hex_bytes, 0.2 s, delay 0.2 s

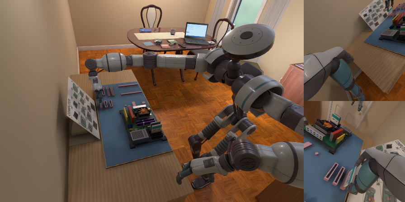R -337 839 1043, 0 100 0, 34 0 -94, 47, tips 22 11 153, 22 102 155, 9 54 93. L 254 713 364, 1 100 0, 100 -1 -1, 119, tips 22 14 152, 30 -130 154, 6 -130 154. Base. Camera 949, 5 63 78, 100 -9 0

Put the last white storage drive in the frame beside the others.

800800800800800800C2980081D8007FE7DE8008008007F2800800800800800800000800800800800800800800800800800800800
